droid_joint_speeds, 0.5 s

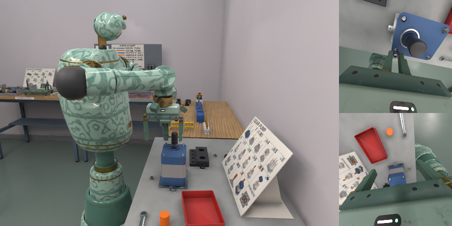R joints 117 77 -114 124 -119 104 -77, 352 -355 293, 1 0 -100, -100 0 -1, 110. L joints 68 -4 -82 91 108 -124 133, 340 -96 190, 0 0 -100, -1 -100 0, 16. Torso joints 467. Base. Camera 428 -1158 621, -7 96 -28, 100 7 0

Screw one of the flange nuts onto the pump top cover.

[0.00, 0.00, 0.00, 0.00, 0.00, 0.00, 0.00, 0.00, -0.05, 0.00, -0.01, -0.02, -0.07, 0.03, -0.04, 1.00, 0.000, 0.000, 0.000, 0.000]
